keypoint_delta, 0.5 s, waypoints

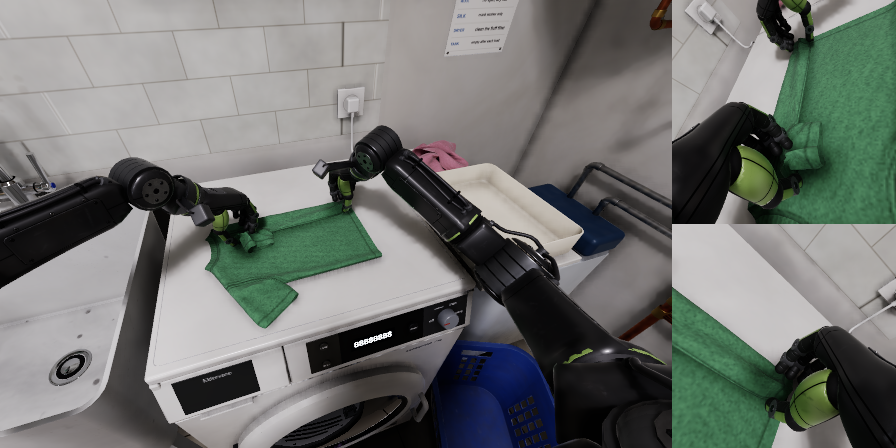R 13 434 561, -2 100 5, -41 -5 91, 30, tips 15 24 125, 21 69 126, 4 70 125, -13 70 122, -28 72 109. L -199 427 442, 4 100 6, -59 8 -81, 30, tips 15 -24 124, 21 -69 125, 4 -70 125, -13 -70 122, -28 -72 109. Base. Head -18 42. Camera 1314, 0 67 74, 100 0 0

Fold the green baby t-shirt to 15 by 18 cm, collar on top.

R513433474503500494498499505t500497500i500503500m500503500r500502500l500503500 L511433476497500495504499505t500503501i500497500m500497500r500497500l500497500 B500500500
